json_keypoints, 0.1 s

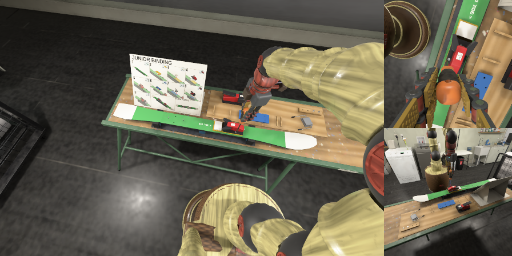R 450 25 264, 1 0 -100, 95 30 1, 31. Base. Camera 38 201 873, 46 6 -89, 14 -99 0
{"arm": {"points": [448.6, 24.6, 383.6, 425.9, 17.1, 263.3, 474.6, 32.6, 264.0]}, "base": [0.0, 0.0, 0.000]}

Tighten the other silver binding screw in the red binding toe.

{"arm": {"points": [451.5, 24.1, 380.9, 435.3, 15.6, 260.4, 472.4, 34.9, 261.4]}, "base": [-0.2, 0.2, 0.000]}
